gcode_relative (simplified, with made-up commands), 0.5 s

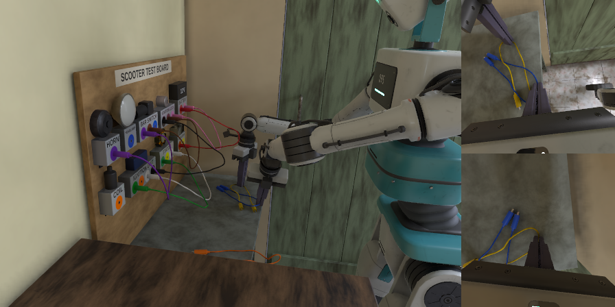R 530 -363 753, 8 -3 -100, -32 -95 0, 2. L 438 -203 761, 16 -40 -90, -99 -8 -14, 2. Base. Camera 372 908 1320, 15 -93 -33, -98 -17 3

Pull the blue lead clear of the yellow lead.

T1 G91 G1 X0.0 Y0.0 Z0.0 A0.0 B0.0 C0.0 S0.0
T2 G91 G1 X23.1 Y-3.1 Z77.5 A-7.4 B2.0 C10.1 S0.1
